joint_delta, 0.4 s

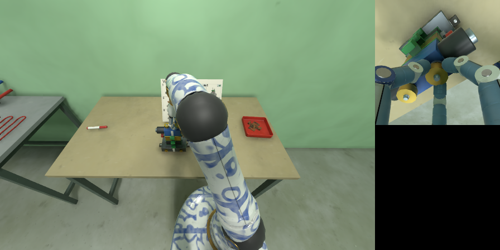R joints -48 28 -32 91 17 66 172, 499 205 199, 0 1 -100, -94 -35 -1, 21, tips 0 -18 146, 16 6 146, -16 13 146. Torso joints 569. Base. Head 0 48. Camera 19 151 732, 67 0 -74, 0 -100 0

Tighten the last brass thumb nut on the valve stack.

R441519417500543509510485t500512494i476501488m514480489 B500500500
